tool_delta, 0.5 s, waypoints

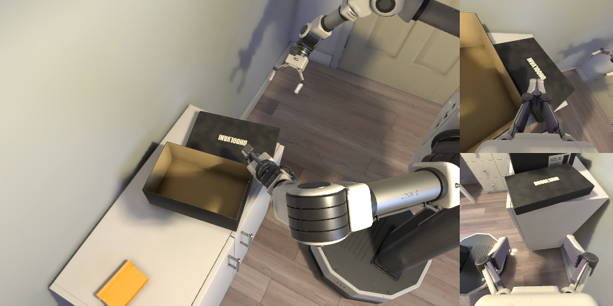R 203 965 864, -46 57 -68, -83 -1 56, 96. L 56 908 535, -37 53 77, 77 -29 57, 0. Camera 1860, 0 86 51, 100 0 0

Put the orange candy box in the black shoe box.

R499501500500500500500 L581366496524494466501
